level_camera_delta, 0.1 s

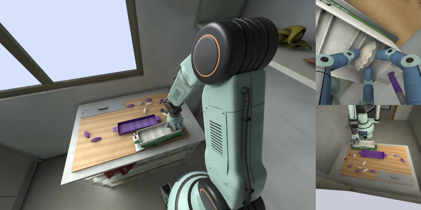R 113 646 375, 14 99 7, 91 -16 39, 31, tips 0 -24 147, 19 12 146, -20 12 146. Base. Camera 1552, 0 76 65, 100 0 0

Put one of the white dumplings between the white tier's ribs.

R500494500500500500501t500499500i501500500m500499500 B500500500
